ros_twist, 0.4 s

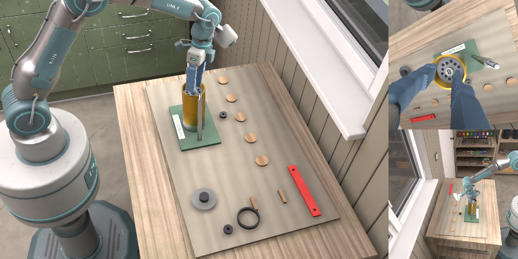R 543 175 223, -12 -15 -98, 44 88 -19, 37. Base. Camera 492 -837 1182, 3 64 -77, 100 -4 0

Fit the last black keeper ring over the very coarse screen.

twist: {linear: {x: 0.000, y: 0.001, z: -0.025}, angular: {x: 0.07, y: -0.03, z: 0.00}}
gripper: {position: 0.037}
cmd_vel: {linear: {x: 0.000, y: 0.000}, angular: {z: 0.000}}
